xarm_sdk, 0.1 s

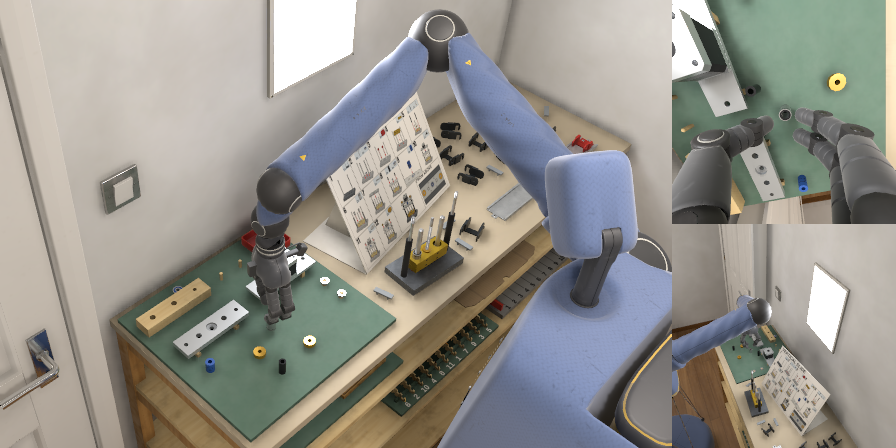R 670 70 937, 1 -2 -100, -95 32 -2, 26, tips 0 -25 177, 15 24 178, -15 24 178. Base. Camera -219 916 2334, 47 -56 -68, -73 -69 6
arm.set_servo_cartesian([670.2, 70.3, 936.6, -179.1, -0.8, -108.9])
arm.set_gripper_position(148)
arm.move_thumb(0.0, -25.2, 176.6)
arm.move_index(15.2, 23.8, 178.2)
arm.move_middle(-15.2, 23.7, 177.9)
base.move(0.0, 0.0, 0.0)

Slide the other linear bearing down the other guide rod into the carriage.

arm.set_servo_cartesian([670.4, 70.2, 936.6, -181.1, -1.7, -100.8])
arm.set_gripper_position(149)
arm.move_thumb(0.0, -25.1, 176.5)
arm.move_index(15.2, 23.6, 178.1)
arm.move_middle(-15.2, 23.8, 177.9)
